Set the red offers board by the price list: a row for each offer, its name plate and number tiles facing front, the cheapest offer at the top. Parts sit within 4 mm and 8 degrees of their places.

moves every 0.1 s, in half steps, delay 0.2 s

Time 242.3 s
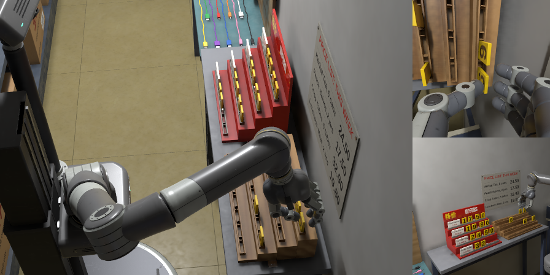C547 R554828483531595504595469509016t500492674i530531678m500530678r470530678e445783439

R500508500
hold
hold
R500500500
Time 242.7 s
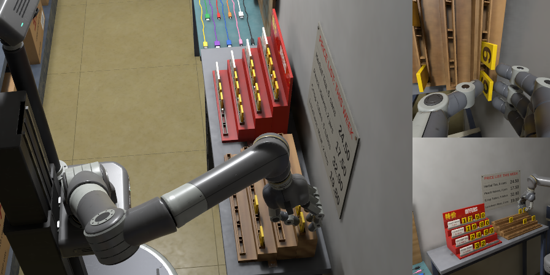C547 R554832483531595503594469509016t500492674i530531678m500530678r470530678e445784438

hold
Rt500509495m500496500
Rm500497501
Rm500497501
Rm500497501
Rm500497501
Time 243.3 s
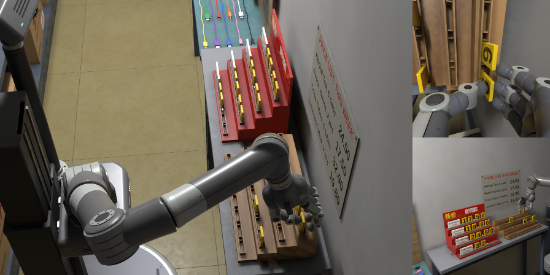C547 R554832483531595503594469509005t500499670i530531678m500528679r470530678e445784438

Rm500496500
Rt500501499m500496500
Rm500495500
Rt500501500
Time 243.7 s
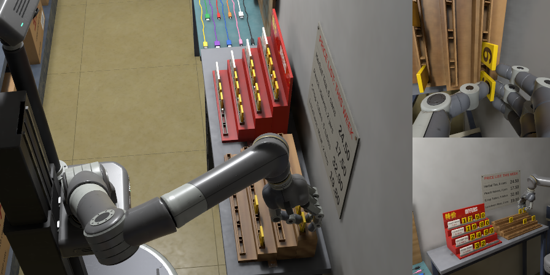C547 R554832483531595503594468509002t500500669i530531678m500525680r470530678e445784438

hold
Rt500501501
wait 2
R500490500
R500476500
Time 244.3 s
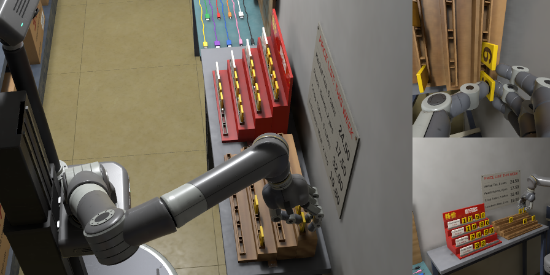C547 R554832483531595503594468509001t500500670i530531678m500524681r470530678e445784438

R500456500
R498442504e504474520
R491430520e503468526
R485426538e500462531
